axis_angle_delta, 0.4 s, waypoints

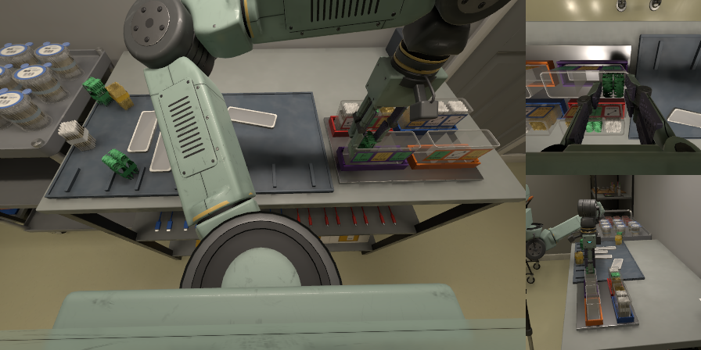R 505 -224 107, 0 1 -100, 0 100 1, 38. Base. Head -1 60. Camera 223 -1 433, 50 -1 -87, -2 -100 0

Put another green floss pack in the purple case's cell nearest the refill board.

position: 0.0 0.0 0.0; gripper: 4.8
